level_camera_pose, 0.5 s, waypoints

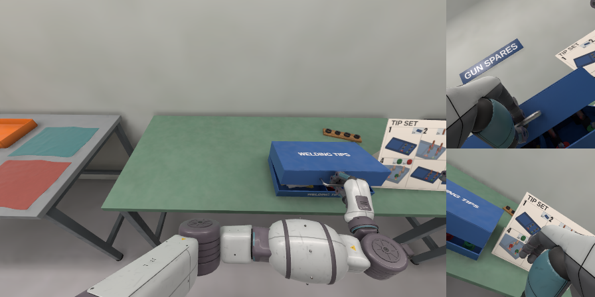R 705 434 266, 0 100 0, 18 0 98, 90, tips 21 3 153, 30 113 155, 5 113 154. L 421 524 353, 8 64 76, -6 77 -64, 0, tips 22 -49 152, 30 -65 154, 7 -62 152. Base. Head 0 44. Camera 646, 0 69 72, 100 0 0
R676609316500600500518500598090t500500500i500500500m500500500 L605631338508564576494577436000t500500500i500500500m500500500 B500500500 E500500

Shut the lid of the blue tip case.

R676608317500600500516500599090 L605634337508564577494577436000t501494498i499506498
